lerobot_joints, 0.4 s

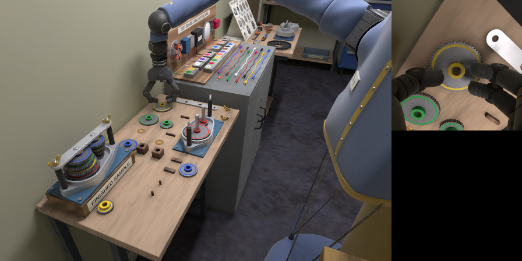R joints 112 39 -127 94 -66 14 -61, 827 -329 31, 1 0 -100, -92 -40 -1, 35, tips 0 -29 158, 15 28 160, -15 28 161. Torso joints 644. Base. Camera 468 725 656, 15 -80 -58, -98 -19 0
{"j1.pos": 111.9, "j2.pos": 39.3, "j3.pos": -127.2, "j4.pos": 94.1, "j5.pos": -65.9, "j6.pos": 14.4, "j7.pos": -60.8, "grip.pos": 23, "thumb_x.pos": 0.0, "thumb_y.pos": -29.3, "thumb_z.pos": 158.5, "index_x.pos": 15.2, "index_y.pos": 27.7, "index_z.pos": 160.3, "middle_x.pos": -15.2, "middle_y.pos": 27.9, "middle_z.pos": 160.6, "t1.pos": 644.4, "forward.pos": 0.0, "left.pos": 0.0, "turn_left.pos": 0.0}

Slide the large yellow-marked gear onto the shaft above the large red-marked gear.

{"j1.pos": 110.1, "j2.pos": 39.6, "j3.pos": -126.3, "j4.pos": 93.8, "j5.pos": -65.8, "j6.pos": 13.1, "j7.pos": -61.1, "grip.pos": 16, "thumb_x.pos": 0.0, "thumb_y.pos": -23.3, "thumb_z.pos": 158.5, "index_x.pos": 15.2, "index_y.pos": 22.7, "index_z.pos": 160.3, "middle_x.pos": -15.2, "middle_y.pos": 22.9, "middle_z.pos": 160.6, "t1.pos": 644.1, "forward.pos": 0.0, "left.pos": 0.0, "turn_left.pos": 0.0}
